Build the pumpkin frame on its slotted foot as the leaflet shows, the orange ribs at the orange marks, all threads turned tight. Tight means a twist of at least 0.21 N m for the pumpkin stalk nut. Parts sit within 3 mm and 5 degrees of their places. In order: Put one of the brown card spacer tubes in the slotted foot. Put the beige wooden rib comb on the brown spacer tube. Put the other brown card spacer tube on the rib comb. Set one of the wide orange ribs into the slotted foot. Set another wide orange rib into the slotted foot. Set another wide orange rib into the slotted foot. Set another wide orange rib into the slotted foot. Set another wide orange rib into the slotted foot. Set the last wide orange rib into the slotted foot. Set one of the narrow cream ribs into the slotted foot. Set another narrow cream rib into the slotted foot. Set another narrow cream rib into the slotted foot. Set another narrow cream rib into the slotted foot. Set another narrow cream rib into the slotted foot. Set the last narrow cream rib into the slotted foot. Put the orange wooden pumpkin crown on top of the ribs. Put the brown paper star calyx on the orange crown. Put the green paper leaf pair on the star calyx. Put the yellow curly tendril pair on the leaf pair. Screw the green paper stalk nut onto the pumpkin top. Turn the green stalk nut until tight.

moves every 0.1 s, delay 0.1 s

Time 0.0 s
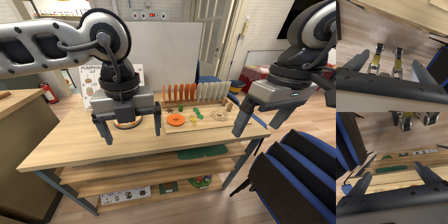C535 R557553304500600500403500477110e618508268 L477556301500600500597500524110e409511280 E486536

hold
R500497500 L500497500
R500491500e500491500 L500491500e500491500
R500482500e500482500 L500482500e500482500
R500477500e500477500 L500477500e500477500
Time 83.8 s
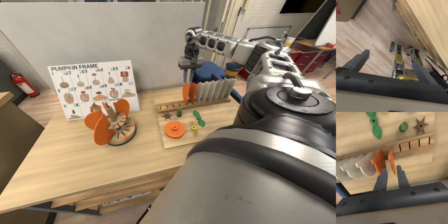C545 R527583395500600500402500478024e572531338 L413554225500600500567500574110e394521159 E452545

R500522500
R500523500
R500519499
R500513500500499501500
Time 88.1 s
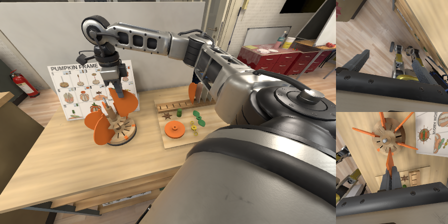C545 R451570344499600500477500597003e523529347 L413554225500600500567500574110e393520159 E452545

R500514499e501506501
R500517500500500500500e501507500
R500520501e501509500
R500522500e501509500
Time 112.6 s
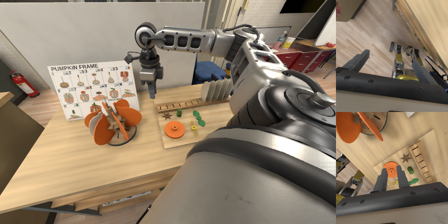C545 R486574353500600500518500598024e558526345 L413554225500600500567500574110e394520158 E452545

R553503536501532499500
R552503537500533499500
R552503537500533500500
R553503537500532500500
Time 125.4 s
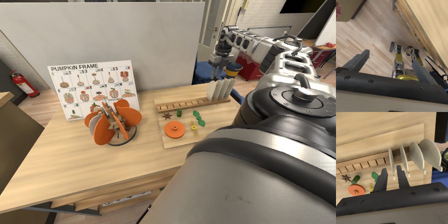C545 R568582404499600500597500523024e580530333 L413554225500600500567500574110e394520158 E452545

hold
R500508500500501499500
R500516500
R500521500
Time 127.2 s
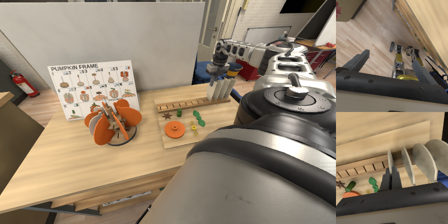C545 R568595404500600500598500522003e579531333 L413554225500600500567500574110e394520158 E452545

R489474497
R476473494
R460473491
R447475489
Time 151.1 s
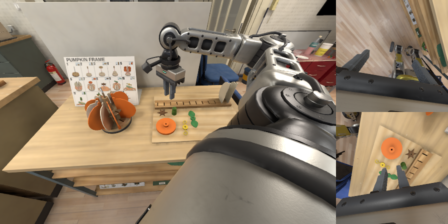C545 R504574351499600500443500582024e572528338 L413554225500600500567500574110e394519158 E452545

R554503532500550499500
R554503531500550499500
R553502531500549500500e521506479 Le500499500
R553502532500549500500e517507482
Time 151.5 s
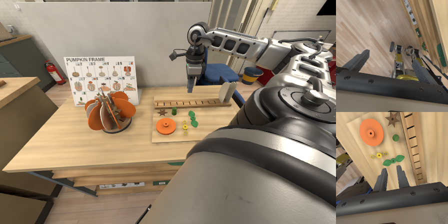C545 R527575364500600500516500599024e586530327 L413554225500600500567500574110e394519158 E452545

R553503532500550500500e512505486
R554503532500550499500
R555502532500548499500
R555503533501544499500
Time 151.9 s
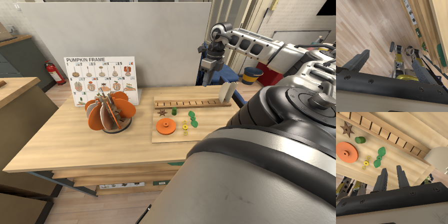C545 R551576378499600499579501561024e592532321 L413554225500600500567500574110e394519158 E452545

R555504533501538499500
R553504532500529499500
R549505530501520500500
R541506525501512500500
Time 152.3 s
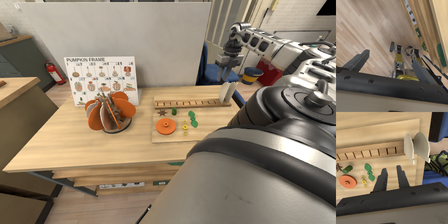C545 R575578392499600499599501513024e591531322 L413554225500600500567500574110e394519158 E452545

R531507520501505499500
R519509514
R509509508
R502506504
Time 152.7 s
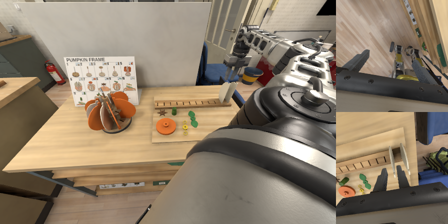C545 R587582399500600500600500504024e587530327 L413554225500600500567500574110e394519158 E452545

R500502501
R499500500500500500500
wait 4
R499500501
hold
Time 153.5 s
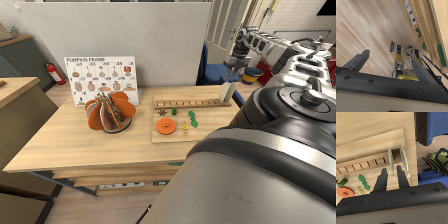C545 R587583399500600500600500505024e586530327 L413554225500600500567500574110e394519158 E452545

hold
hold
R499508500
R499516501
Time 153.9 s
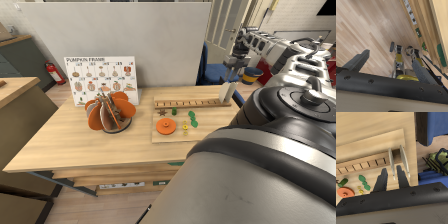C545 R587583400500600500600500505024e586530328 L413554225500600500567500574110e394519158 E452545

R500521501
R500522500
R500519499
R500513500
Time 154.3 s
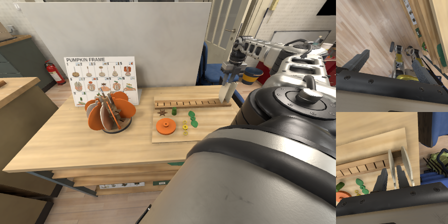C545 R587592400500600500600500505024e585531328 L413554225500600500567500574110e394519158 E452545

R500507500
hold
hold
hold
R500500500500500500476
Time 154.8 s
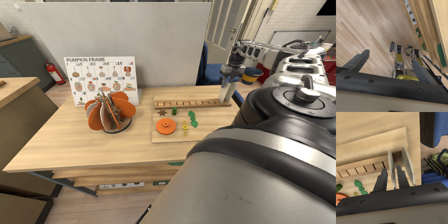C545 R587595400500600500600500505024e585531328 L413554225500600500567500574110e394519158 E452545

hold
hold
hold
hold
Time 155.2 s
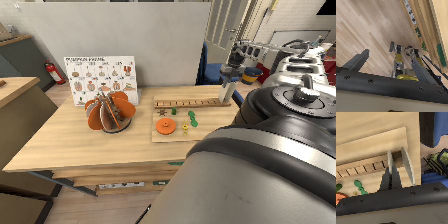C545 R587595400500600500600500505003e585531328 L413554225500600500567500574110e394519158 E452545

hold
R500491500
R498481500
R491476498
R480476496e504502496
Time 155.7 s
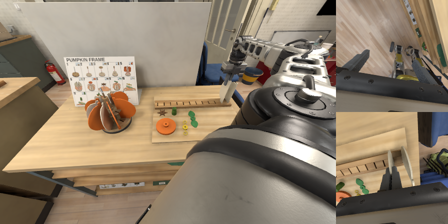C545 R586589400500600500600500505003e586530328 L413554225500600500567500574110e394519158 E452545

R466477493e504503496
R454480490e502501498
R445482488e498499502
R441485487500501500500
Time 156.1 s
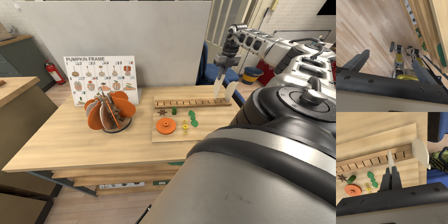C545 R570579396500600500600500505003e587530326 L413553225500600500567500574110e394519158 E452545

R439487487500503500500
R439488487499507500500
R439488486499511501500
R439488486500514501500
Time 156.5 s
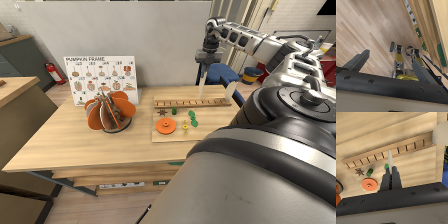C545 R543573391501600500600499497003e583530330 L413553225500600500567500574110e394519158 E452545

R439488487500517501500e474493518
R439488487499519500500e471490519 Le501497499
R440488487499520500500
R440487487500520500500
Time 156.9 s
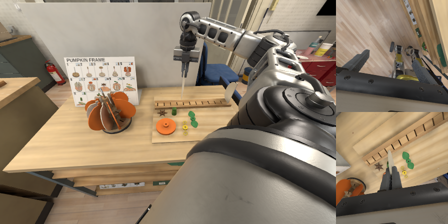C545 R517569385501600500596499472003e572528338 L413554225500600500567500574110e394519158 E452545

R440487487500520501500
R439488487500520501500
R439488487500520500500
R440488487500520500500e452487508
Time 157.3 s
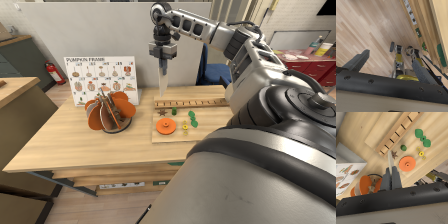C545 R490563379500600500583500444003e555524345 L413554225500600500567500574110e394519158 E452545

R440487487500520501500
R440487487500519501500
R440489487500516500500
R442491487501512500500
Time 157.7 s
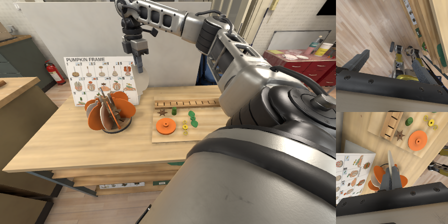C545 R464558373500600499564499423003e532519347 L413554225500600500567500574110e394519158 E452545

R448493488501508500500
R456496491501505501500
R468504494
R479512496
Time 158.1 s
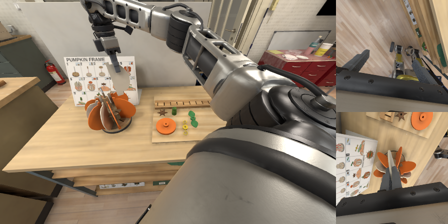C545 R443555369500600500555500416003e510516343 L413554225500600500567500574110e394519158 E452545

R490521498
R497526499
R500523500
R501515501
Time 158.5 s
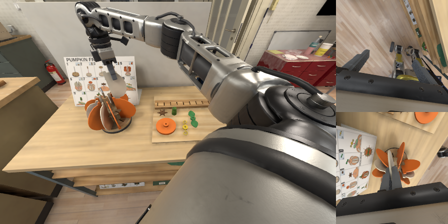C545 R439565368500600500555500416003e505519341 L413554225500600500567500574110e394519158 E452545

R500507500
R500503500
hold
hold
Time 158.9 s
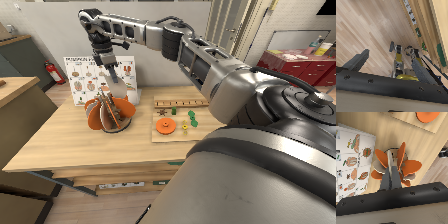C545 R439568368500600500555500416003e506521342 L413554225500600500567500574110e394519158 E452545

R500503500
R499506499499500500500
R499508500
R498509500
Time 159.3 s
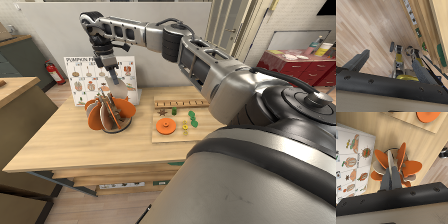C545 R438569368500600499555500416003e506522342 L413554225500600500567500574110e394519158 E452545

R499510500
R500512500
R501515500
R500518500
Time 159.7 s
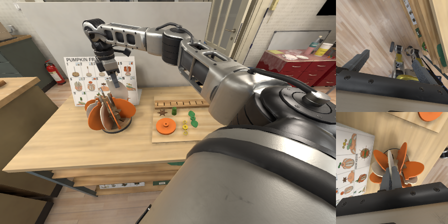C545 R438574368500600500555500416003e505524342 L413554225500600500567500574110e394519158 E452545

R500520500
R500521500
R500521500
R500521500
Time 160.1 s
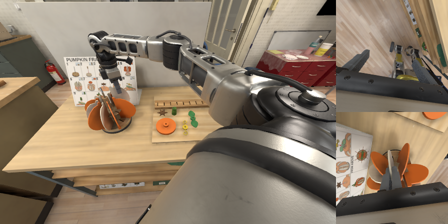C545 R438583368500600499555500416003e506528343 L413554225500600500567500574110e394519158 E452545

R500520500
R500520500
R500516500
R500511500
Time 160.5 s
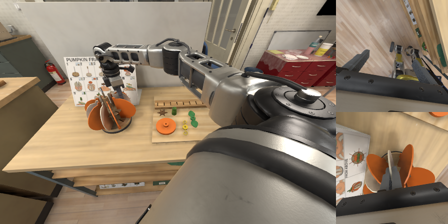C545 R438592368500600500555500416003e506532343 L413554225500600500567500574110e394519158 E452545

R500505500
hold
hold
R500501500500500499511
hold
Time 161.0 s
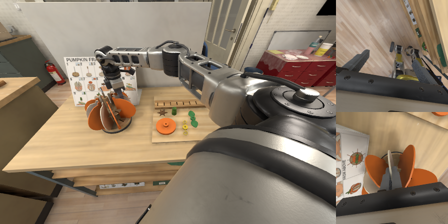C545 R438594368500600500555500416003e506534343 L413554225500600500567500574110e394519158 E452545

hold
hold
hold
hold
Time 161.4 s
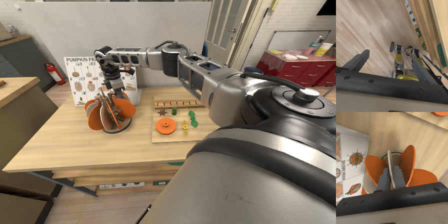C545 R438594368501600500555499416014e505534342 L413554225500600500567500574110e394519158 E452545

R500490500
R501479500
R503471501
R508470502
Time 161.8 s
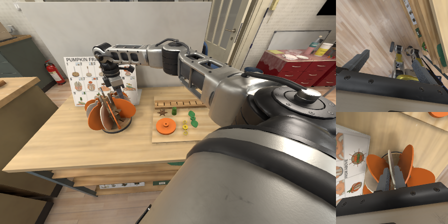C545 R438590368501600500555500416014e506532343 L413554225500600500567500574110e394519158 E452545

R521476505500499500500
R536485508500498500500
R551491511500497500500
R559494512500494500500
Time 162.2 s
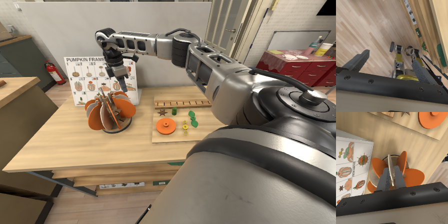C545 R447580370500600500556500417014e515527346 L413554225500600500567500574110e394519158 E452545

R563496513499491500500
R564498513499488500500
R565500513500486500500
R565501513500484499510
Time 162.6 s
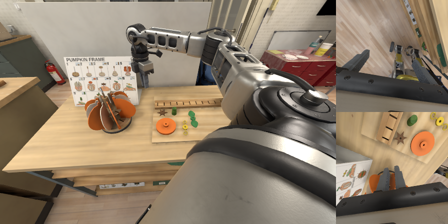C545 R474578375500600500566500425014e541527348 L413554225500600500567500574110e394519158 E452545

R565501513500484499500
R564500513499484500500
R564500514499484500500
R564500514500484499500
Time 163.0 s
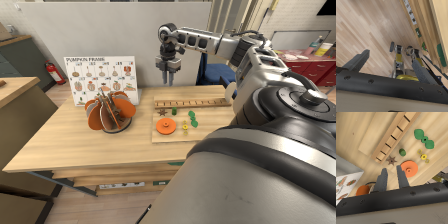C545 R503578381500600500582500443024e563529342 L413554225500600500567500574110e394519158 E452545

R564500513500483499500
R564500513500483499500
R565500513500484500500
R564500513500484500500
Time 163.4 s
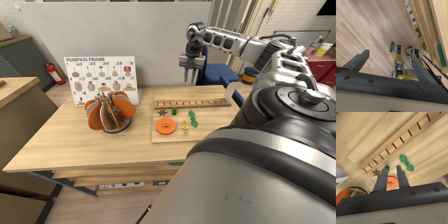C545 R531578387500600500594499465024e579530334 L413554225500600500567500574110e394519158 E452545

R564500514500484500500
R564500514500484499500e515502487
R565501513501485499500e511503490
R564501513501487500500e507502494
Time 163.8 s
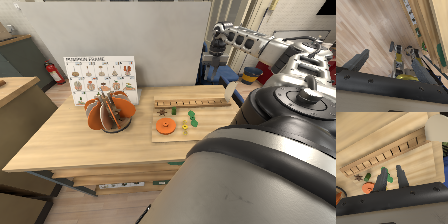C545 R559577393500600499599500488024e587530327 L413554225500600500567500574110e394519158 E452545

R561502513500490500500e501500500
R556503512500493499500e496499505
R547505510e493499508
R537506508501498499500
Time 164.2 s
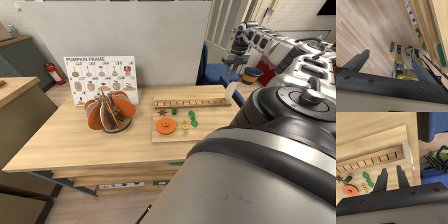C545 R588578398500600500600500504024e586530327 L413554225500600500567500574110e394519158 E452545

R523508506
R511509504
R504506502
hold
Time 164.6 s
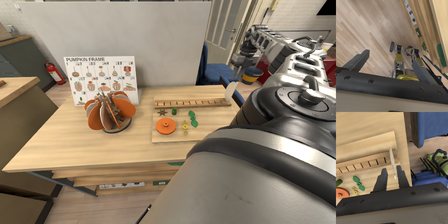C545 R597582400500600500600500505024e584530329 L413554225500600500567500574110e394519158 E452545

R499500501500500500500
hold
hold
R500508500
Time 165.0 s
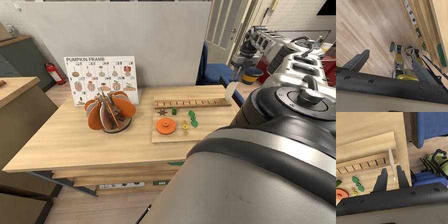C545 R598582400500600500600500505024e584530329 L413554225500600500567500574110e394519158 E452545

R499516500
R500521500
R500522500
R500519500
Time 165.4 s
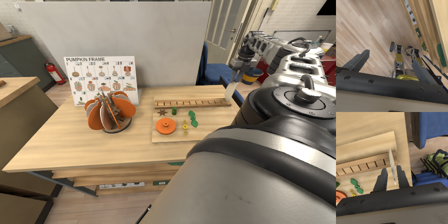C545 R597588400501600500600499505024e584530329 L413554225500600500567500574110e394519158 E452545

R500513500
R500507500
hold
hold
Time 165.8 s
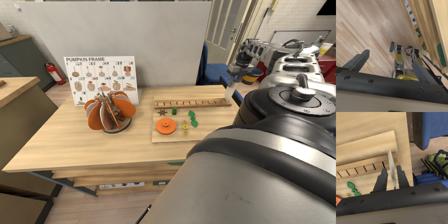C545 R597594401501600500600499505024e583531330 L413554225500600500567500574110e394519158 E452545

R500499500500500500476
hold
hold
hold
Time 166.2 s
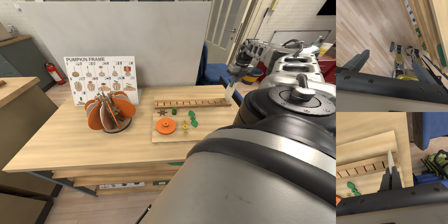C545 R597594401501600500600499505003e583531330 L413554225500600500567500574110e394519158 E452545

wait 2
R500490500
R498481499
R490476496
R478476491
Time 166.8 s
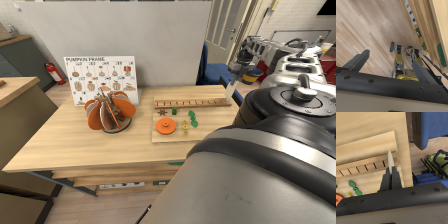C545 R597590400501600500600499505003e584530329 L413554225500600500567500574110e394519158 E452545

R465478485e516502484 Le500499500
R454481480
R446484477500498501500
R442486475501494502500
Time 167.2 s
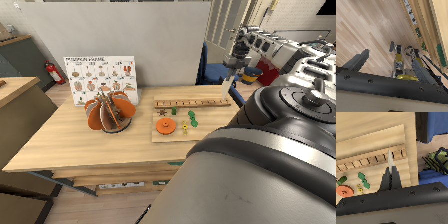C545 R583581395501600501600499505003e591531323 L413554225500600500567500574110e394519158 E452545

R439488474502485503500
R439489474503474502500e501503497
R442490476503462501500
R446490478501454500500
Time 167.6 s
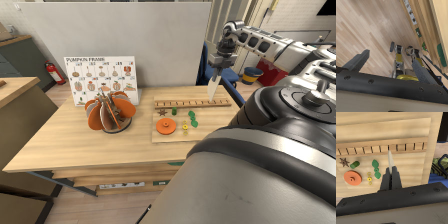C545 R557575384499600505596500527003e594531319 L413554225500600500567500574110e394519158 E452545

R451491479500450498500
R456492481501449497500
R458493482501449498500
R459493482501449498500
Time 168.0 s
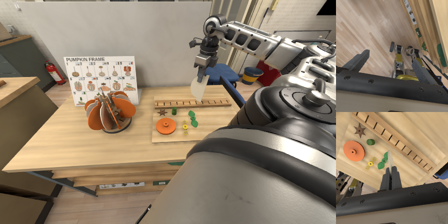C545 R536570375498600506554497584003e590530324 L413554225500600500567500574110e394519158 E452545

R459492483501450498500
R459492482501450498500
R459492482502449498500
R459492483502449497500e473495519
